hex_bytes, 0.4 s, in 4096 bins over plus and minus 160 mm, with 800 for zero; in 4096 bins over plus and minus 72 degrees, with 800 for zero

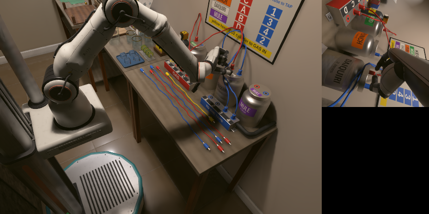R 370 636 905, 92 34 20, -18 -8 98, 9, tips 23 45 154, 25 89 156, 9 63 92, -14 60 82, -31 58 74. Base. Camera 866, 2 72 69, 100 -2 0

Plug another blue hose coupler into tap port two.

876520478800800800E7880080080080080080080080385A8017F98478027F1839800800800
